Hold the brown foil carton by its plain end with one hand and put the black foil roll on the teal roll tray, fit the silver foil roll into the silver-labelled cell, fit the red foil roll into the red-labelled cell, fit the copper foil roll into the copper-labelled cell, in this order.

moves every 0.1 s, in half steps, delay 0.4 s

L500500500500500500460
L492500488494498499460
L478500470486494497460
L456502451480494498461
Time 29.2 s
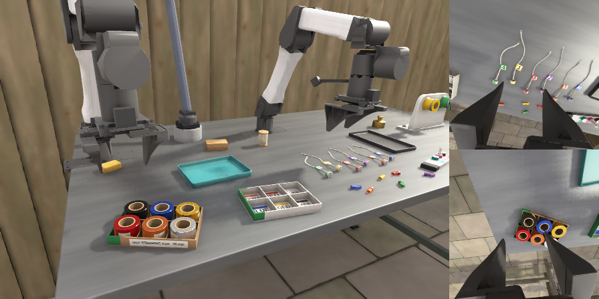C522 R455556368500600502587499549075 L582558442498600501586501550075

L429502435472496496500
L404498419468498495500
L390496407462500496500
L387498401462500494500
L389502401461500493500
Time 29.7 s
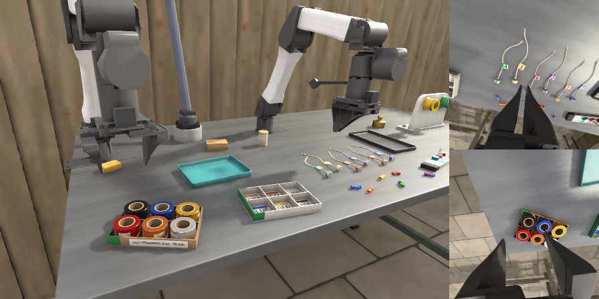C522 R455556368500600502587499549075 L578559438499600497586502551010

L391510402465500492500
L391520402467500493500
L392514396465500492500
L390506387462500494500
L389504385462500496500
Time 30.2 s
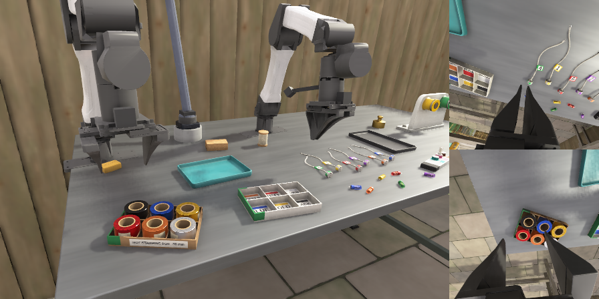C522 R455556368500600502587499549075 L557561423501598481589507544010

L389508385464502496500
L387508384464502496500
L384506386462502496500
L382506387464504496500
L382508389464504496500
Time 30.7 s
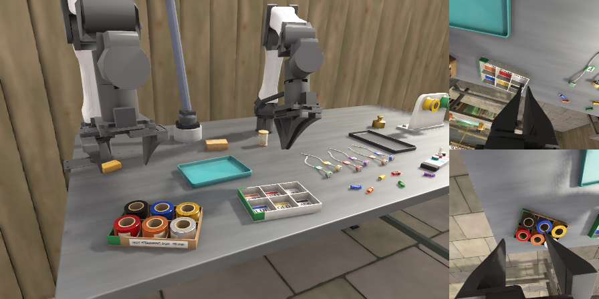C522 R455556368500600502587499549075 L535562407502593463592512537010

L382510387464506496500
L383510390464506496500
L383512392466508498500
L384514396465508500500
L404524409469508499500
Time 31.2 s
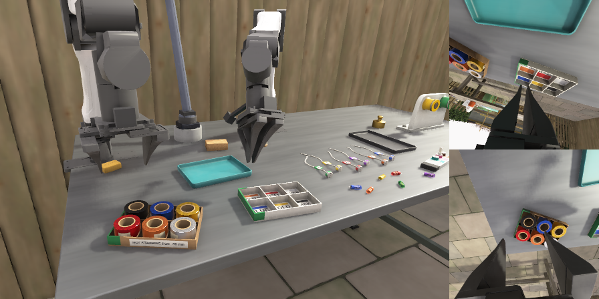C522 R455556368500600502587499549075 L512564391501584446595517527010

L436540428476508497500
L470552452487504495500
L494560472495502493500
L506550483
hold
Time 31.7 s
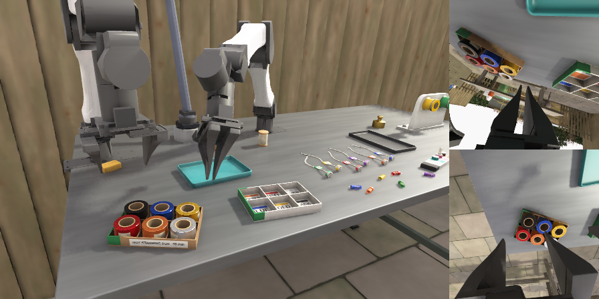C522 R455556368500600502587499549075 L492567375496574433596520517010

hold
hold
hold
hold
hold
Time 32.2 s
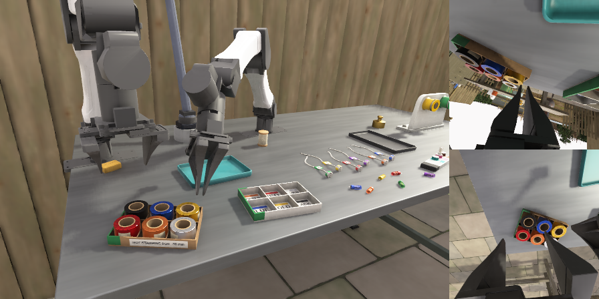C522 R455556368500600502587499549075 L490572373496572431597519515010

hold
L508530492502502498500
L510532484500504502500
L511538480
L511542480
L507544487
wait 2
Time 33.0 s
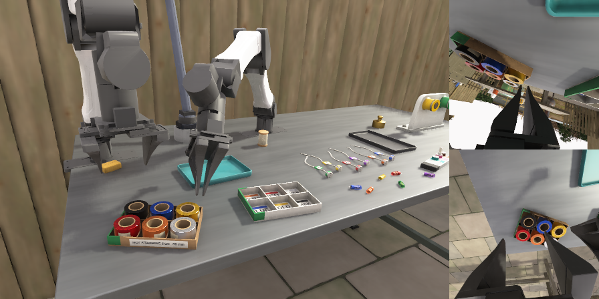C522 R455556368500600502587499549075 L491572371495571430597521514010

hold
hold
L500528500
hold
hold
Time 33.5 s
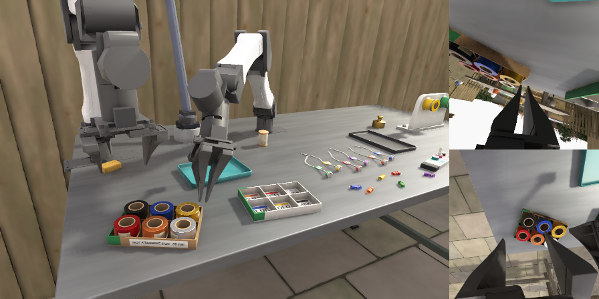C522 R455556368500600502587499549075 L492574369495571429597521514010

L500538498504502499500
L501546496504500499500
L501554496
L501558496
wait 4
L504532501504500499500
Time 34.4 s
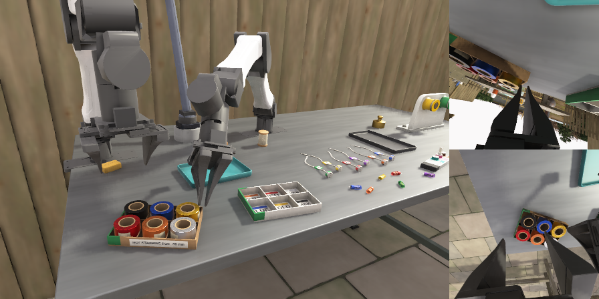C522 R455556368500600502587499549075 L492577369495571430597521514010

hold
hold
hold
L503502503502500498500
L503476505500500500500
L502468509
L499466512
L498464510
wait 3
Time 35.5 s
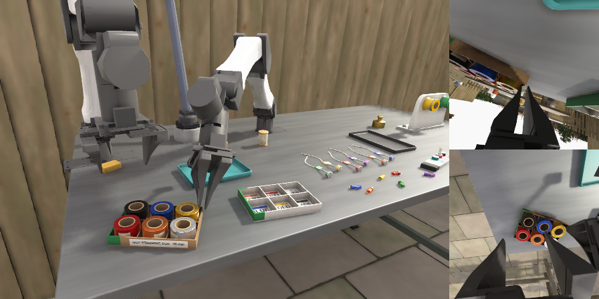C522 R455556368500600502587499549075 L492578369495571430597521514010

L500466500
L500476500498500502500
L499500496
L499524494500500500500
L497528493
L497528493
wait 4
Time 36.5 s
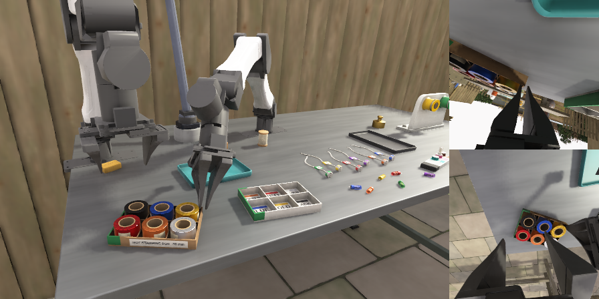C522 R455556368500600502587499549075 L491578369495572430597520514010

hold
L502528502506508491500
L503528505508514483500
L505528503507520477500
L506526501506522473500
L506524499504524472500
L504528499504524472500
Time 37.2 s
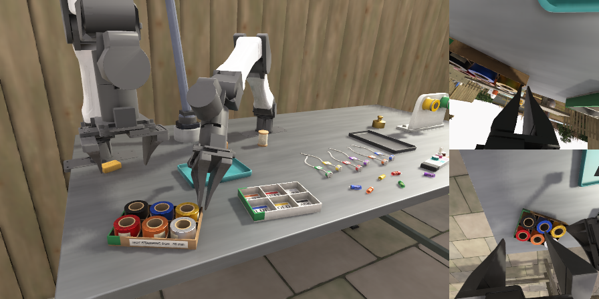C522 R455556368500600502587499549075 L491578369495572430597519513010

L504530501504520474500
L503530503505516479490
L501528504504512482500
L500524502
hold
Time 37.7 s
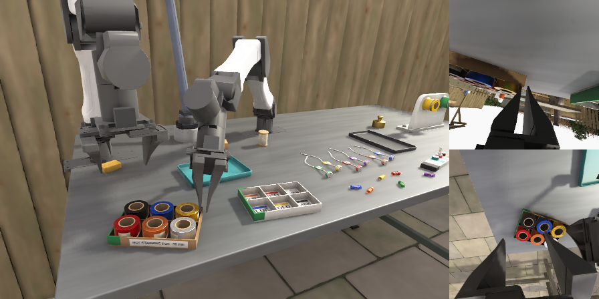C522 R455556368500600502587499549075 L491579368495572431600508501010

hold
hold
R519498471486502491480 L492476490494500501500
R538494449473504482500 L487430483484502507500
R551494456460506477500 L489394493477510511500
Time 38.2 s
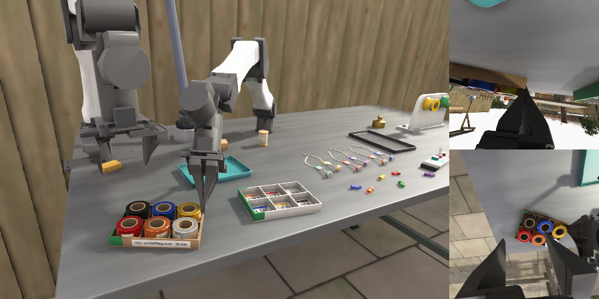C522 R455556368500600502587499549075 L491580368496572431600502496001

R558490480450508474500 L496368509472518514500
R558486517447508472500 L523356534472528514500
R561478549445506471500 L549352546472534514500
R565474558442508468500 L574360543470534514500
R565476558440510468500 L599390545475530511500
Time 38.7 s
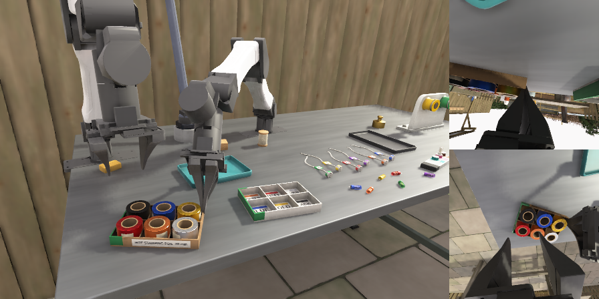C522 R458557364506599492588499548055 L492579370495573431600502495001

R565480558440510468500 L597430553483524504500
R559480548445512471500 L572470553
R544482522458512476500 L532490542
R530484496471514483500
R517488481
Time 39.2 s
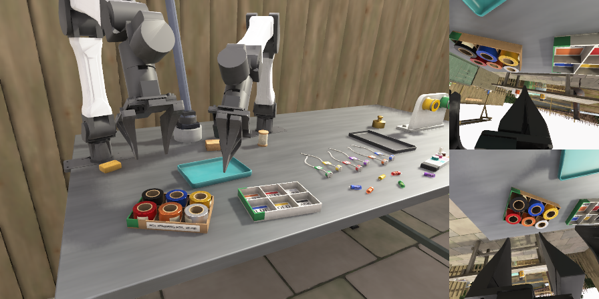C522 R467556380521591465586500550055 L508560381482565426598506481000

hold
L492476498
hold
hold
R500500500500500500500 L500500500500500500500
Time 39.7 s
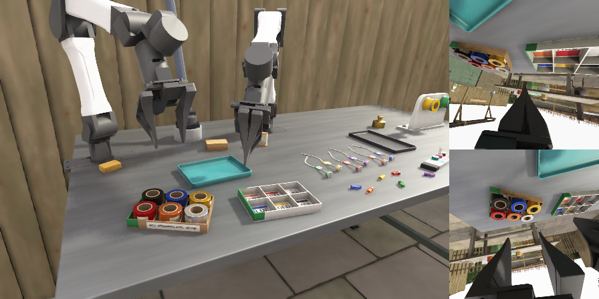C522 R472554384527582450588500548055 L512561386479567429597506476000

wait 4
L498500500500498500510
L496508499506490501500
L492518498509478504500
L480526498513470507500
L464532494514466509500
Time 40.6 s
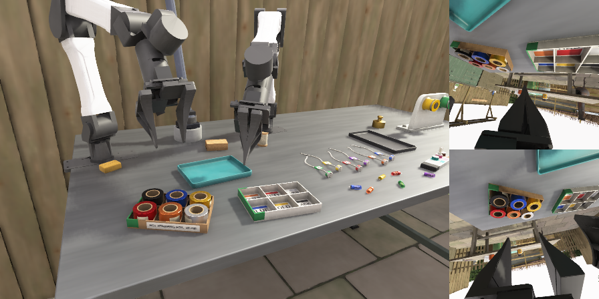C522 R473553383527582449588500547055 L512561386479567429597506476010

L454536494516462512500
L450538493515462514500
L451534491513460513500
L454532487511462513500
L458536486510466512500
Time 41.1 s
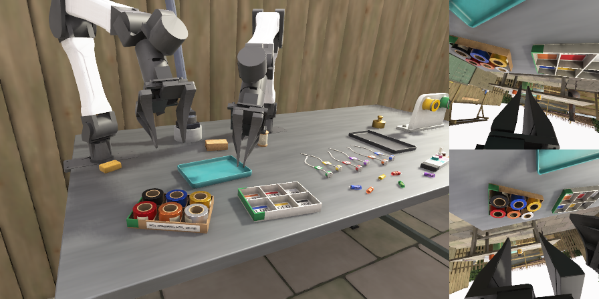C522 R473553383527582449588500547055 L508564386484569429599510488010

L462540485508472510500
L473540484505478507500
L484536482501484506500
L493526484
hold
